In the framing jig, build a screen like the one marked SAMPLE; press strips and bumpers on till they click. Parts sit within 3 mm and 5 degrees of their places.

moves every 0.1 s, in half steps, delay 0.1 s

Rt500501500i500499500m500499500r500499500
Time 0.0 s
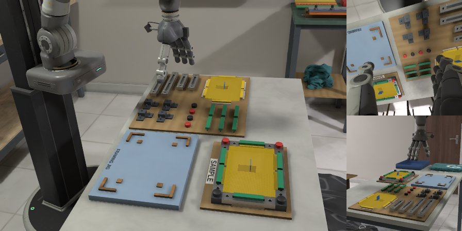C530 R492632570500600500547500588152t500408676i530590678m500590678r470590678e406523599

R499502502500502500500t500509500i500491500m500491500r500491500
R496504505500506500500t500512500i500488500m500488500r500488500
R494506508500508500500t500511499i500489499m500489499r500489499
R492508509500512500500t500508499i500490499m500490499r500490499
R491512514500516500500t500507500i500489500m500489500r500489500
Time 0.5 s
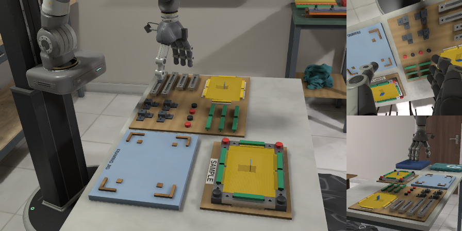C530 R491633571500600500552500586133t500420676i530577678m500577678r470577678e406522599

R489518517500520500500t500506500i500488500m500488500r500488500
R486520517500520500500t500507500i500488500m500488500r500488500
R484520520501520498500t500507499i500488500m500488500r500488500
R484520520501522498500t500508499i500488500m500488500r500488500
R482520522500522500500t500509499i500488500m500488500r500488500
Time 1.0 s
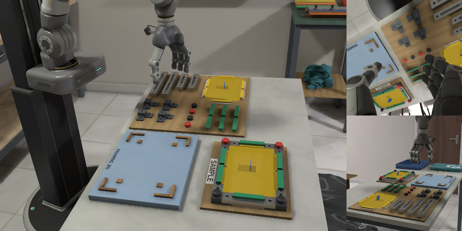C530 R488638576501600500567499574106t500430676i530559678m500559678r470559678e404522601

R484520520500520500500t500510500i500488500m500488500r500488500
R484520520500520500500t500510500i500488500m500488500r500488500
R482520522500522500500t500511500i500488500m500488500r500488500
R484520523500522500500t500511500i500488500m500488500r500488500
R485520521501520498500t500511500i500488500m500488500r500488500
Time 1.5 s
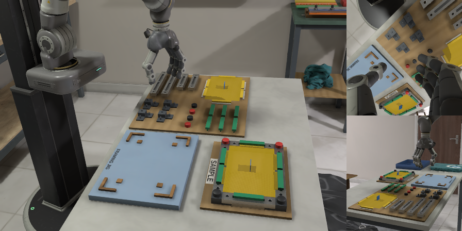C530 R483644582501600500581499558074t500443676i530541678m500541678r470541678e403521603

R484522520503520500500t500512500i500495500m500495500r500495500
R484522520500520500500t500512500i500495500m500495500r500495500
R485520521500520500500t500512500
R482520522500520500500t500512500
R484520520500522500500t500505499i500497499m500497499r500497499
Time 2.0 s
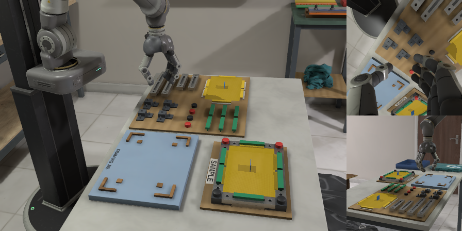C530 R479650588501600500591499541048t500459676i530531678m500531678r470531678e402521604

R484522520501522498500t500517496i500490498m500490498r500490498
R485522521501520498500t500503500i500499500m500499500r500499500
R484520520500520500500t500513497i500495499m500495499r500495499
R482520522500520500500t500497502i500505501m500505501r500505501
R485520521500520500500
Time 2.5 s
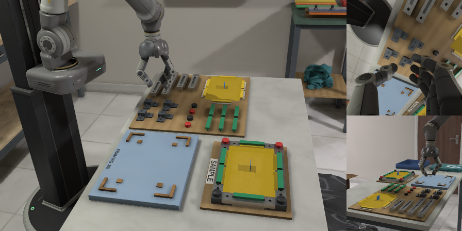C530 R474656594502600500598498522030t500472674i530526677m500526677r470526677e401520606

R484522520500522500500
R484522520500522500500
R482520522501520498500
R484518523501520498500
R484518523500520500500
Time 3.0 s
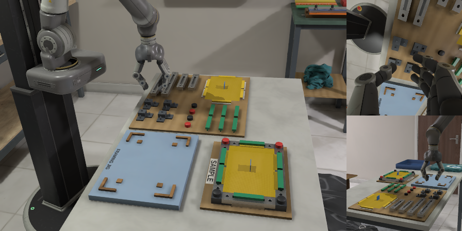C530 R470662600502600500600498501039t500468676i530530678m500530678r470530678e401520607

R484516520500522500500
R484512520500522500500
R484510520500520500500
R485512521501520498500
R485516521501520498500
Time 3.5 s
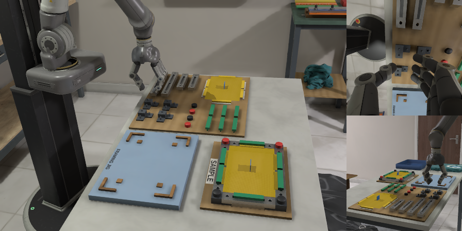C530 R465666606502600499598498481039t500468676i530530678m500530678r470530678e401520609

R485520519500516500500
R487524515500512500500
R490530512500510500500
R491530511
R494526508
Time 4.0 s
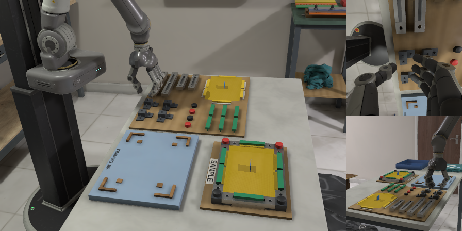C530 R462672610502600499595497468039t500468676i530530678m500530678r470530678e404521610

R496518505
R499512502
R500508500
R500506500
hold
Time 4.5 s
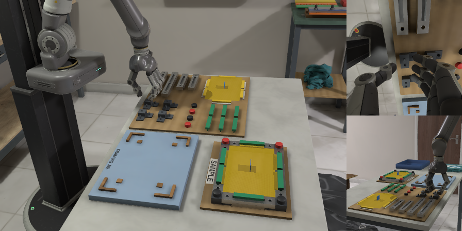C530 R461676611502600499595497468039t500468676i530530678m500530678r470530678e409522610

hold
hold
R500506500500502500500
R500512500
R501518498
R500520500
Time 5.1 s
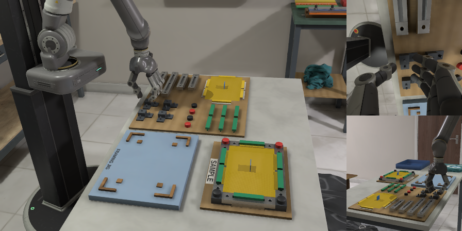C530 R461679611502600499594497467039t500468676i530530678m500530678r470530678e411523609

R500520500
R500520500t500504500i500496500m500496500r500496500
R500518500t500507500i500493500m500493500r500493500
R500514500t500504499i500499500m500499500r500499500
R500508500t500503500i500498500m500498500r500498500
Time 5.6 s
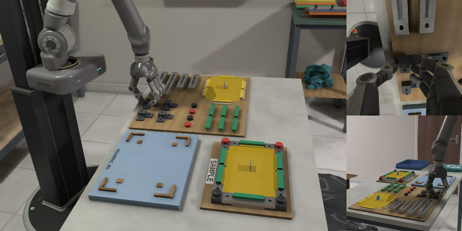C530 R461684611502600499594497467031t500472676i530526678m500526678r470526678e417525609

R500504500t500505500i500495500m500495500r500495500
Ri500495500m500495500r500495500
Rt500499500i500495500m500501500r500495500
Rt500502499i500500499m500498499r500500499
Rt500507497i500499499m500495498r500499499
Rt500512496i500497499m500493498r500497499
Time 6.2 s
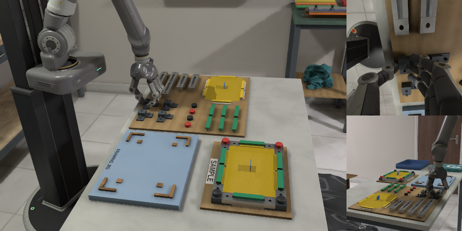C530 R461685611503600499594497467028t500474676i530522678m500525678r470521678e418526609

Ri500495499
R500498500m500493498
R500492500m500492498r500498499
R500482500502500501500i500495498m500491498
R500470500
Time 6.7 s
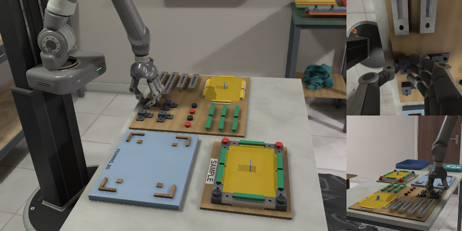C530 R462684611503600499594497467025t500477675i530522678m500526678r470518677e417526609

R500462497
R499456486
R498450470
R497452453500500500500
R495460439500500497500
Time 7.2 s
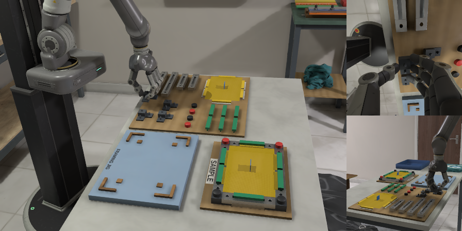C530 R461673608502600500594498467025t500477675i530522677m500525678r470517676e406521609

R494470422
R491480407
R491488394
R489496387498500499500
R484506384
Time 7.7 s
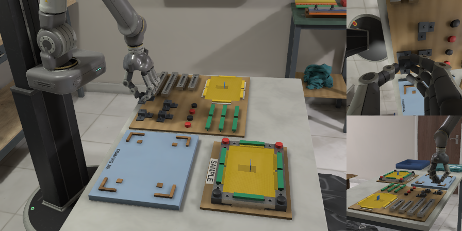C530 R459666585504600500594496467025t500477675i530522677m500525678r470518676e398520605

R486512385497500497500
R486522393
R484528402
R487530417
R489532434
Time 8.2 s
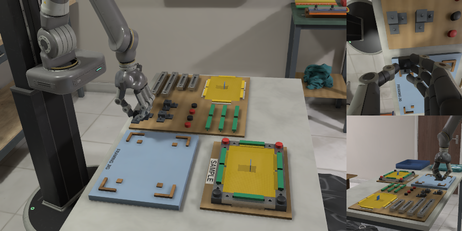C530 R455670555505600499594495467025t500477675i530522677m500525678r470518676e404523593

R492528452
R495522465
R497516482
R498512496498500499500
R502508501
